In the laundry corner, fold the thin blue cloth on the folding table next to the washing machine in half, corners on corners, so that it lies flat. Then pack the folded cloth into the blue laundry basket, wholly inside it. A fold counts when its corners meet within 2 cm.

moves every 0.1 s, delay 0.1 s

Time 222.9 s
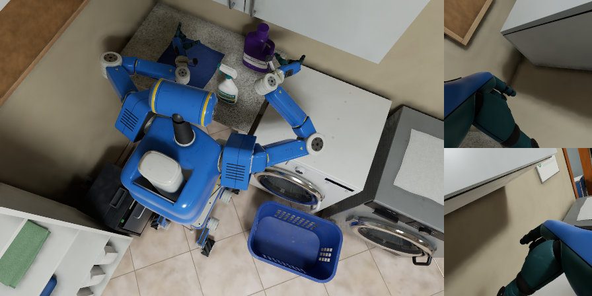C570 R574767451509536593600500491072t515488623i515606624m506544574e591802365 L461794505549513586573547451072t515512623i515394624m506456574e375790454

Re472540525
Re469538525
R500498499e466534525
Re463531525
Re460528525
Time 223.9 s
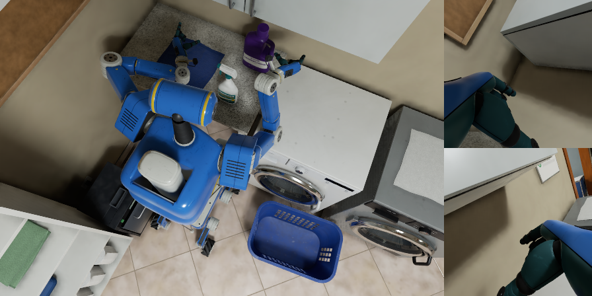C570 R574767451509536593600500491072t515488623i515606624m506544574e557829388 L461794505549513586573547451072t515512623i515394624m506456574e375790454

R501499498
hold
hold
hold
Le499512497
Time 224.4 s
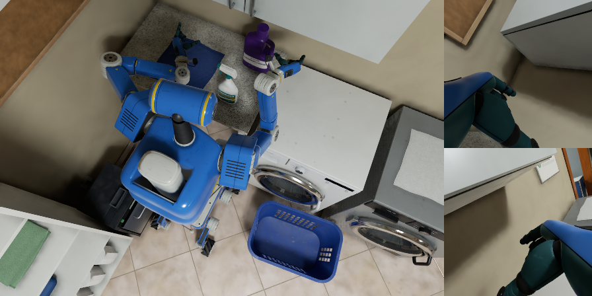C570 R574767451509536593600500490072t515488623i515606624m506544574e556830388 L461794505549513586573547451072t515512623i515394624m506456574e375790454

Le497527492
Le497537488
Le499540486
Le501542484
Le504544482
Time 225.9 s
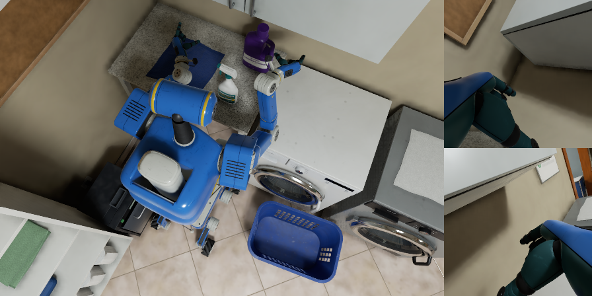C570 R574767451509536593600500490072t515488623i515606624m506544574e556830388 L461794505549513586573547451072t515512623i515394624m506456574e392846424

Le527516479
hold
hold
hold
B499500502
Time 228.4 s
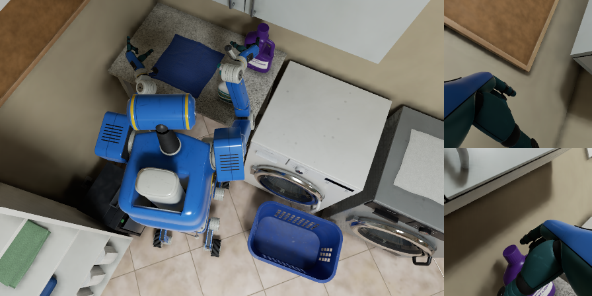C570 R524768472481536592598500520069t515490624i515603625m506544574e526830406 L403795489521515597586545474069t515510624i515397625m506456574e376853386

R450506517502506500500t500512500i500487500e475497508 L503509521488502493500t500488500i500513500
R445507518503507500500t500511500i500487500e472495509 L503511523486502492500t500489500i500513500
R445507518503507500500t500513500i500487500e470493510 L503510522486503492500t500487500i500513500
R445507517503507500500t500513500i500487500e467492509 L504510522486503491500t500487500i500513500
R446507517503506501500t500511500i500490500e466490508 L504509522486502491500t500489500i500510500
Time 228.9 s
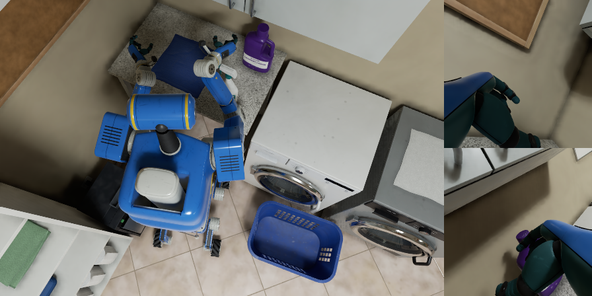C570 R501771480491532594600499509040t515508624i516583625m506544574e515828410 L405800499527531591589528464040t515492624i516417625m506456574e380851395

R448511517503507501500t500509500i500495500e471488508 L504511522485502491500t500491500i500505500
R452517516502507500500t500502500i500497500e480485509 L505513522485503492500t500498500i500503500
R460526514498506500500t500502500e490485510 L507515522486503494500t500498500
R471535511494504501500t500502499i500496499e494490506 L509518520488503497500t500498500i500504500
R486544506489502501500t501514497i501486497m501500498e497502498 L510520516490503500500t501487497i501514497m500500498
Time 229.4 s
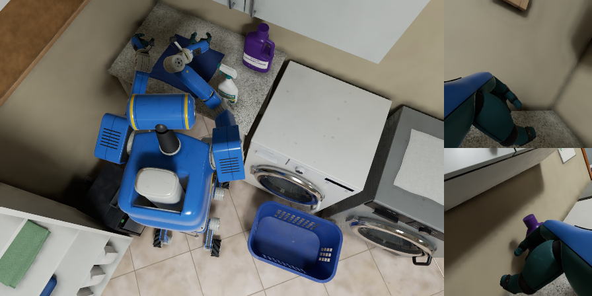C570 R476779489503529595600499497024t515519624i516573625m506544574e502821414 L408808511537548579589505455024t515481624i516427625m506456574e386845407

R498549502486501501500t500505499i500495499m501500500e498513491 L511520512493504502500t500494499i500505499m500500499
R506553499485500502500t501512498i501489498m500500498e501520487 L511520508494504503500t499502501i499495501m500500501
R510553498486500502500t499493502i499508502m500500502e504520486 L510520507495503503500
R511552498487500501500e506519486 L510519508495503503500t500504501
R511550498487501501500m500500502e505517487 L510518508495503503500t500502500i500499500
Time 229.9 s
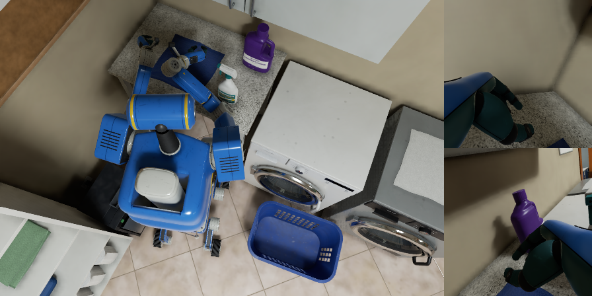C570 R474806491505550587600500494009t516530623i516564624m506544573e502827410 L413820517540559570586500450019t515477625i515429625m506456574e388843410

R509541498489501501500t500497500 L508515506496502503500
R507532498491500501500 L506511504497502502500
R505522498494500500500 L505507502
R504516498496500500500 L504504501499501501500
R502508499 L502502500
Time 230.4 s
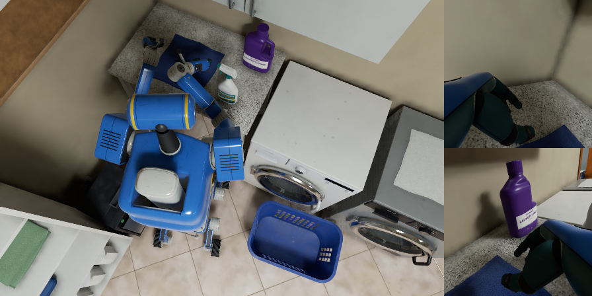C570 R478827490505564576600500493021t515521624i515572625m506544575e504834405 L416828520541565564584500446022t515479625i515428625m506456574e389843412

R501502499
hold
L501498499
L501498499
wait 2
R502498499 L502498499
hold
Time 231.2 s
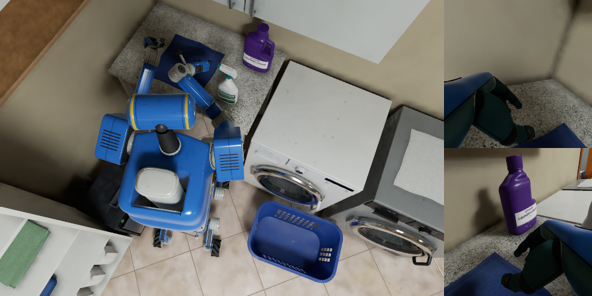C570 R478829490505566575600500493021t515521624i515572625m506544575e503835404 L417829521541566563584500446022t515479625i515428625m506456574e389843412

hold
hold
Re496501498
Re487505492
Re478509487
Re475510485
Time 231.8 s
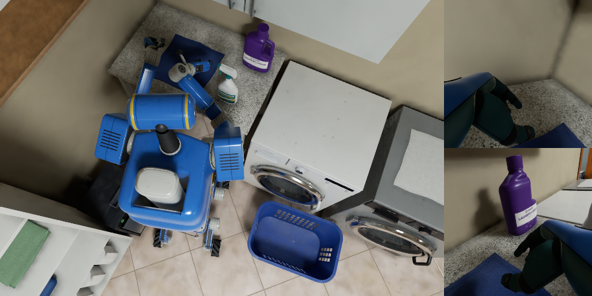C570 R478829490505566575600500493021t515521624i515572625m506544575e502836402 L417829521541566563584500446022t515479625i515428625m506456574e389843412

R501499499500500500500e480507489
Re490502495
R501499499
hold
hold
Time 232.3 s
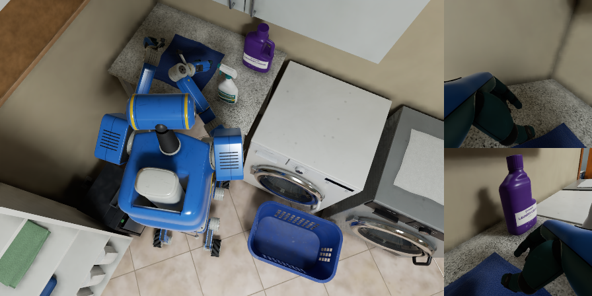C570 R478829490505566575600500493021t515521624i515572625m506544575e494839398 L417829521541566563584500446022t515479625i515428625m506456574e390842412

R502499499 L501499499
R505503504500501500500e506496506 L504503504
R510508511499503500500e512492512 L508508512499501500500
R517515520498505500500e517488517 L513514520499502501500
R522520526498506501500e519484520 L516519526498502501500
R523521528498506501500e519481521 L517521528498502501500
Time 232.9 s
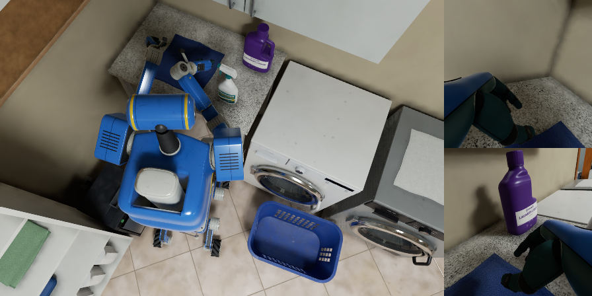C570 R482833495508567574599500489021t515521624i515572625m506544575e498836402 L420833526541567562583500445022t515479625i515428625m506456574e391841414

R523520527498505501500e515479520 L517520528499502501500
R522519525499505501500e507481516 L516519525499502501500
R520517522499505501500 L515517523
R516513518499504500500 L512514519499501501500
R511509513499503500500e497487510 L508510513
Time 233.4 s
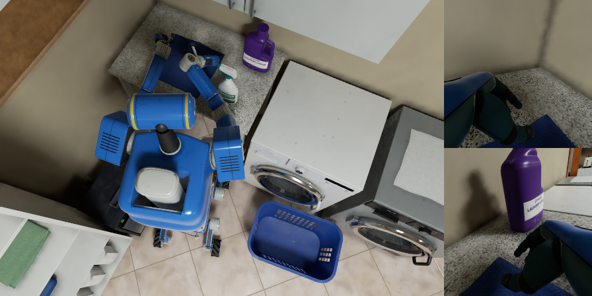C570 R493844509515569571598500479021t515521624i515572625m506544575e504827410 L428844540542569559582500442022t515479625i515428625m506456574e398834422

R506505506e500491507 L504504507
R503500501
hold
hold
hold
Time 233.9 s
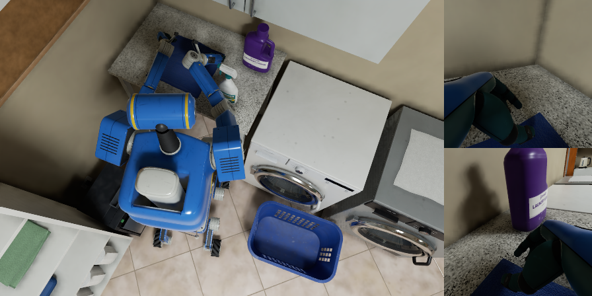C570 R496847513517570570597500476021t515521624i515572625m506544575e503823413 L430847544542570558581500442022t515479625i515428625m506456574e401831424

R503499498 L504498499500501500500 B500500501
R509499497500501500500 L510498499 B500501505
R516498495500502500500 L518498500500502500500 B500503509
R521498493500503500500 L524498500500503500500 B500504513
R525498492500504500500 L530498501500504500500 B500504517
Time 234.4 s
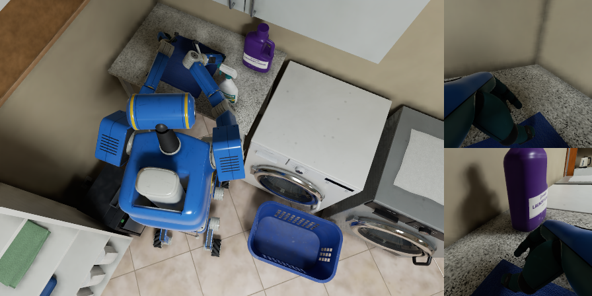C570 R497847513517570570597500476021t515521624i515572625m506544575e504824413 L430847544542570558581500442022t515479625i515428625m506456574e401831424

R528499492500504500500 L533499500500504500500 B499505519
R530499492500504500500 L535498500501504500500 B499505519
R529498491500504500500 L533498500501504500500 B500505519
R525498492500504500500 L529497501500504500500 B500504517
R520499495 L523498501 B500504513
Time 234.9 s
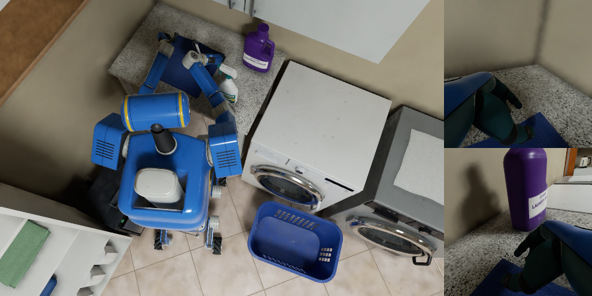C570 R496847512517570570597500477021t515521624i515572625m506544575e504829414 L430847544542570558581500442022t515479625i515428625m506456574e400827423

R514499496500502500500 L515498499500502500500e505493505 B500502509
L508498498
hold
hold
hold
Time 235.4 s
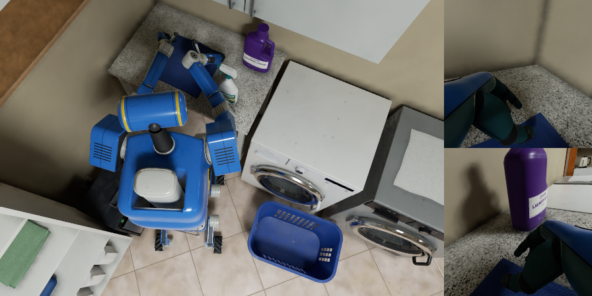C570 R496847513517570569597500476021t515521624i515572625m506544575e504830415 L430847544542570558581500441022t515479625i515428625m506456574e399825423

R500498499
R500498499
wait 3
Re491503497
Re486506495
hold
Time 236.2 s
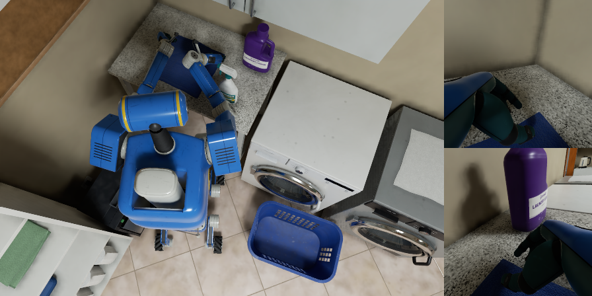C570 R497847513517570569597500476021t515521624i515572625m506544575e502831413 L430847544542570558581500441022t515479625i515428625m506456574e400825423

hold
hold
R501499507500503500500 L508499503500501500500
R501501515500506500500 L515501508500502500500
R500502520501507500500 L519502511501503500500
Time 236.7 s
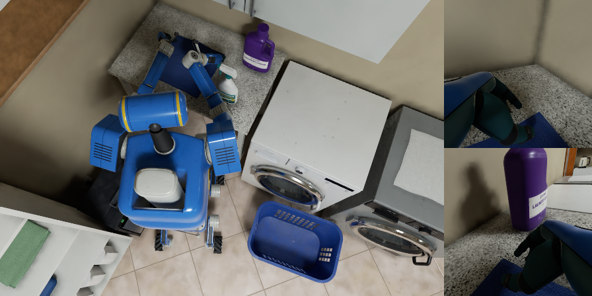C570 R497847514518570569597500475021t515521624i515572625m506544575e500830414 L431847544542570558581500441022t515479625i515428625m506456574e400824424

R501504520501507499500 L519504511501503500500
R502505515500505499500 L515505509
R502506509500502500500 L509505506500501500500
R503506505 L504505503
R502504502 L502504501
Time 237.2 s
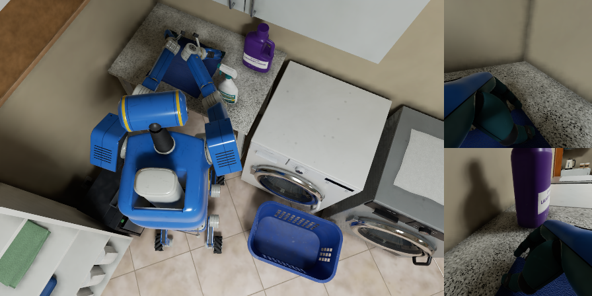C570 R498851523525570567594499466021t515521624i515572625m506544575e492818422 L439851550545570556578500438022t515479625i515428625m506456574e407814429

R501502500 L501502500
hold
L500498498
hold
hold
hold
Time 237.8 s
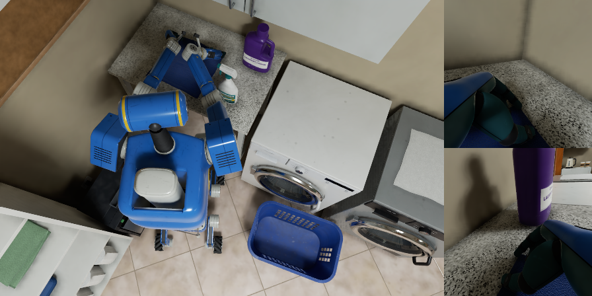C570 R498852524525570567594500466021t515521624i515572625m506544575e491817422 L440852551545570556578500438022t515479625i515428625m506456574e409811430

hold
L499498498
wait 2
R500499499 L499498497
R500500499 L499500497
R500500498 L499501498
R500501498 L500501498
R500501498 L500501498
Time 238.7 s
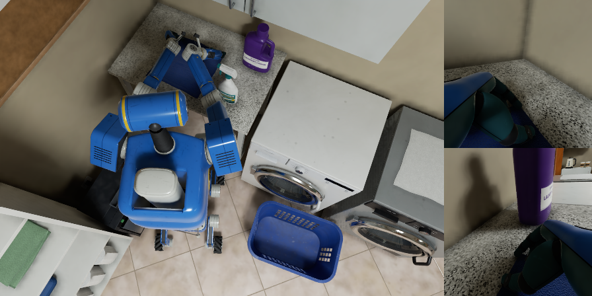C570 R498853524525570567594500466021t515521624i515572625m506544575e491817422 L440853551545570556578500438022t515479625i515428625m506456574e409812430

R500501499 L500502498
R500502499 L500502498
hold
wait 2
Rt499505500i500495500 L500502498t499494500i499505500
R499501500 L501503498
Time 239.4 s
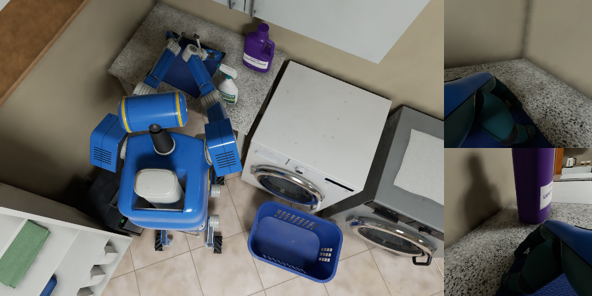C570 R498854524525569568594500466021t516522624i515572625m506544575e491817422 L440853551545569557578500438021t516479625i515428626m506456574e409811430

R499502500i500495500 L501503497i500506500
R499502500t499504500i500495500 L501503497t499494500i500506500
R499502500t499504500i500495500 L501503497i500506500
R499502500i500494500 L502503497t499494500i500507500
R499502500t498504500i500494500 L501503497t499494499i501507499
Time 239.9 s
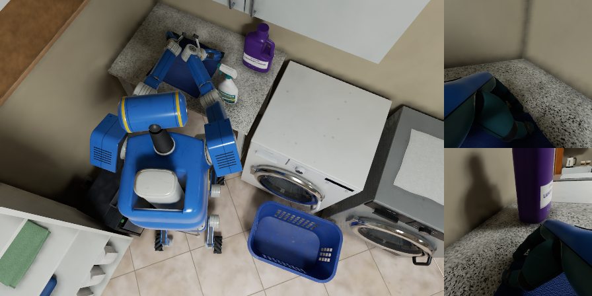C570 R497854524525569568594500466012t517527624i516565626m506544574e490816423 L440853550545569557578500438012t516473625i515435626m506456574e410812429

R499503500t498504500i500494500 L501503497t499493499i501507499
R499503501t498504500i500494500 L501503497i500506500
R499502501t498505500i500493500 L501503498t498494499
R499502500t498505500i501493500 L501503498t498495500i500505500
R499503500t498506500i501492499 L501504498t498494500i501507499
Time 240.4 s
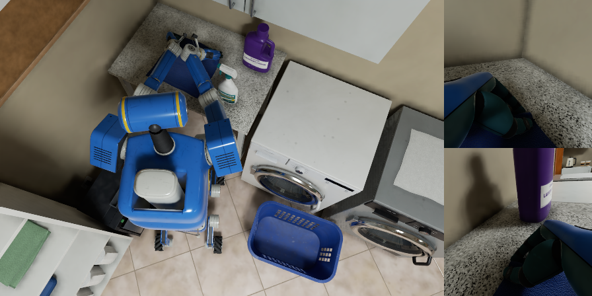C570 R496854524525569568594500466003t517532625i516557626m506544575e488814423 L441854549545569557578500438002t517467625i516443626m506456574e410813429

R499503500t498507500i501495499 L501504497t499493499i501503499
Rt498504499i501494499 L501504498t499495499i501506499
Rt499518493i503481492m500500498 Lt500481493i503521492m500500498
Rt502532485i507466482m500500497 Lt502467485i507536483m500500497
Rt503541477i508459473m500500497 Lt504458476i504543472m500500497
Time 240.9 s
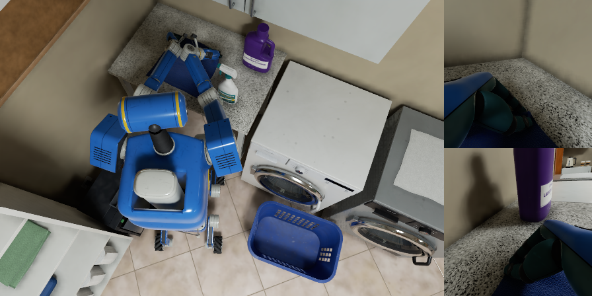C570 R495854525525569568594500466000t518536625i519552626m506544573e488814424 L442854549545569557578500438000t518464625i524449626m506456573e410813428

Rm500500497 Lt504458477i501539475m500500497
Rm500500497 Lt507459477i507541473m500500497
Rm500500497 Lm500500497
Rm500500497 Lm500500497
Rm500500497 Lm500500497
Rm500500497 Lm500500497
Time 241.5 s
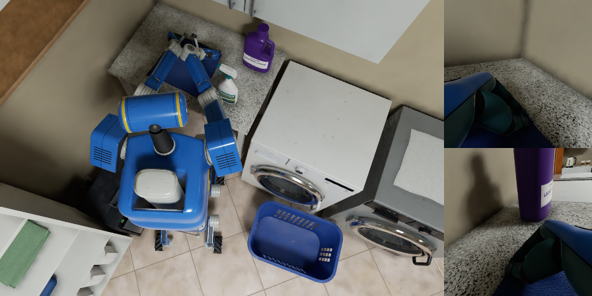C570 R495854525525569568594500466000t517537624i517551626m506544567e488813424 L443853549545569557578500438000t513462624i517447626m506456567e410813429

Rm500500497 Lm500500497
Rm500500497 Lm500500497
R499496495500500500500m500501498 L495500495m500499498
R497487489501499499500 L492491489500499499500
R493475482503497499500m500501499 L488479482502499498500
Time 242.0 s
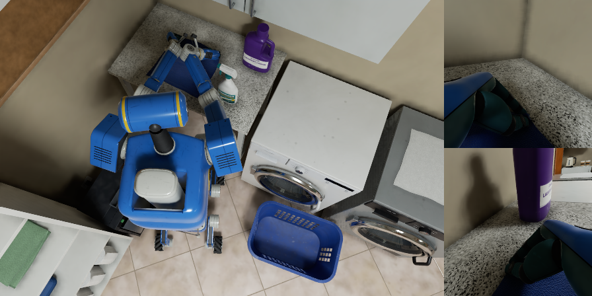C570 R495853524524569568594500466000t517537624i517551626m506544563e488815423 L442853548545569556578500438000t512462624i517447626m506456563e409815428

R490465474504496498500 L485466475504498497500e474532483
R487464466506495498500 L482464468505498497500e463527485
R484470461507494498500 L481470464506498496500e454522486
R483477458508493498500 L479479460506498496500e455523481
R482482457508493497500 L478484458506498495500e468528473
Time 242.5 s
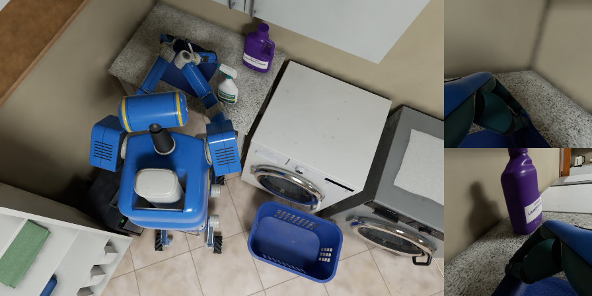C570 R488838509519562576597501475000t517537624i517551626m506545562e496831414 L434838534547562563580500441000t512462624i517447626m506455563e393830420

R481488455508493497500 L477488457506498495500
R481493454508493498500 L476492457507497495500
R481501454508493499500e511522473 L476500457507497496500
R481509456507494499500e511520472 L476509458506498496500
R482516456507494499500e511520469 L476516459506498496500
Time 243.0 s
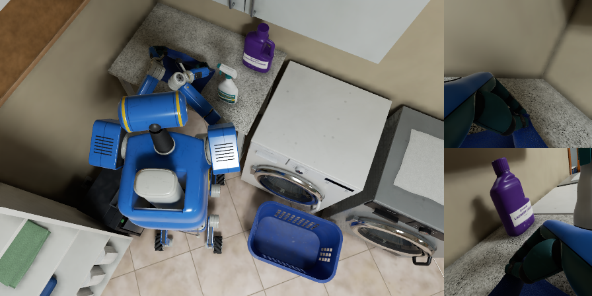C570 R477834486510550586599501488000t517537624i517551626m506545562e502844400 L422835512548550572583500444000t512462624i517447626m506455563e380845402

R482519457507494499500e510519467 L476519459506497496500
R483522458506494499500e507518466 L478521460506497497500
R484523461505496499500e498518461 L479522463505498497500
R487522467503498499500e495515465 L482521470
R490519475502499500500e495511471 L485519477502499499500
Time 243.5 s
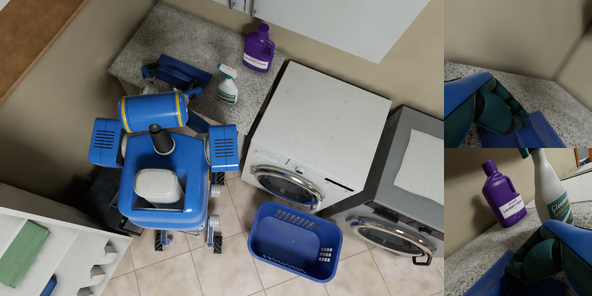C570 R468844466502540592600500498000t518537624i517551626m506545562e506854382 L412845493549540577585499447000t512462624i517447626m506455563e371855377

R493515482501499500500e495508477 L489515484
R496512487e494506480 L492511488
R498507491e496504486 L494506492
R500503495
hold
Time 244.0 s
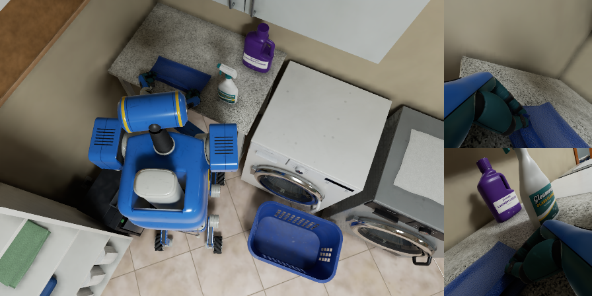C570 R464850459501539592600500499000t518537624i517551626m506545562e502858371 L408851486549539578585499447000t512462624i517447626m506455563e368856365

hold
hold
hold
L500492503
L501487507
L502492508
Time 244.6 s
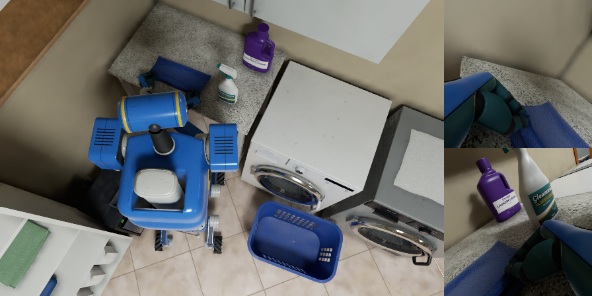C570 R464851459501539592600500499000t518537624i517551626m506545562e502858370 L408851486549539578585499447000t512462624i517447626m506455563e368856365

L502501507
L501506505
L500506503
L499504502
hold
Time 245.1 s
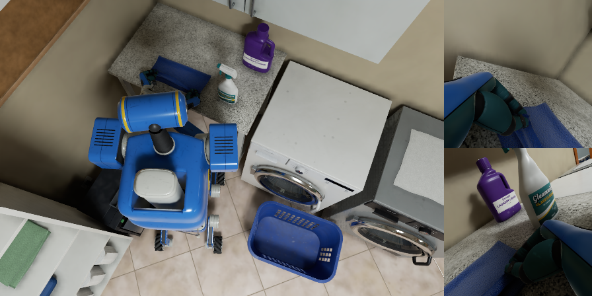C570 R464851459501539592600500499000t518537624i517551626m506545562e502858370 L410851489549539578585499447000t512462624i517447626m506455563e370857368

hold
hold
R504490503 L499490502
R506480508 L501479505e498497515
R508470512 L502468509500499501500e498495523
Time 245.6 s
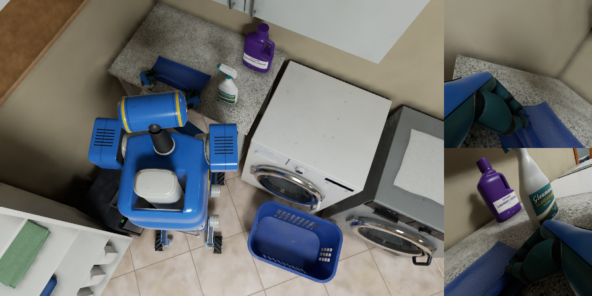C570 R464849459501539592600500499000t518537624i517551626m506545562e502858371 L410850489549539578585499447000t512462624i517447626m506455563e370856368

R510465515499502499500 L504463511e501493528
R512463519499503499500 L506462515499500502500
R513465522498503500500 L508463520498500502500
R514469526497503500500 L511467526497500503500
R516472529496504500500e493485532 L513471530497501503500
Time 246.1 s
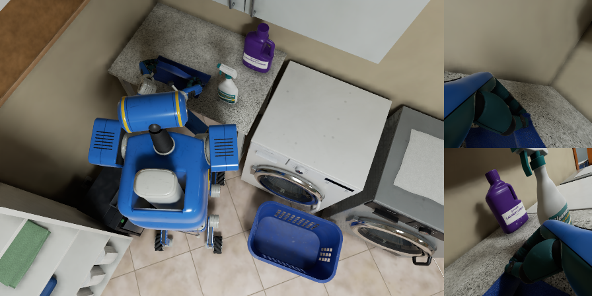C570 R468833468503541591600500497000t518537624i517551626m506545562e499854381 L413834496549541577585500447000t512462624i517447626m506455563e371853383

R518479533495505500500 L515479533496501503500e511481543
R519487535495505500500 L516487536496501503500e512479540
R519493535496505500500 L516492536497501503500
R518496533496504500500 L515496534497501503500
R516497527497503500500 L513497528497501502500
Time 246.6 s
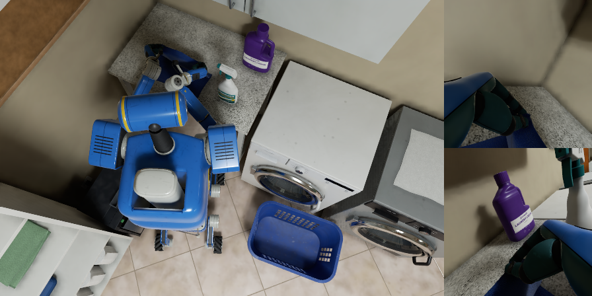C570 R476825485510548587599500489000t518537624i517551626m506545562e495846395 L421825513549548573583500445000t512462624i517447626m506455563e378844403

R512498520498502500500 L509497521498500502500
R507498511499502500500 L504497511
R504498503
L498498500
hold
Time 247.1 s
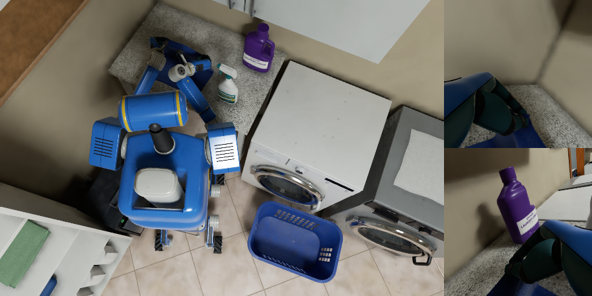C570 R481825494512551585599500486000t517537624i517551626m506545562e494843401 L426825522548552571583500444000t512462624i517447626m506455563e383839410

hold
hold
hold
hold
hold
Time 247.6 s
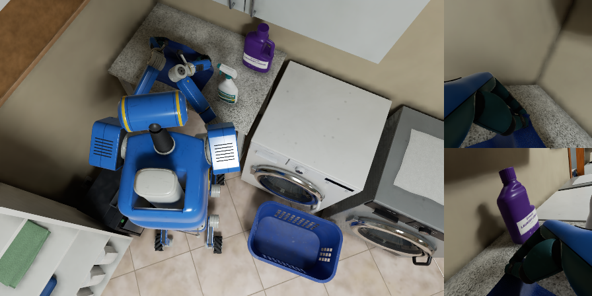C570 R481825494512551585599500486000t517537624i517551626m506545562e495843401 L426825521548552571583500444000t512462624i517447626m506455563e383839410

hold
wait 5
R501510497499500500500 L497509499
R499521493 L496520495
R493525483501498500500e505514482 L491524486502499499500e489514481
R489522473504497500500e508517475 L486521477504499498500
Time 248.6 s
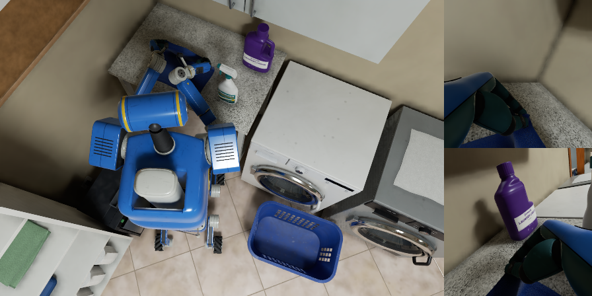C570 R480830492512551585599500486000t518537624i517551626m506545562e495844398 L425830520548551571583500444000t512462624i517447626m506455563e383841408

R486518465505496499500 L483517470505498498500
R485515462506495499500 L483514467505498497500
R485515461506494499500 L483514467505498497500
R486516463506495499500e511514470 L483515469505498497500
R486518465504496500500e509511473 L483518470504498498500
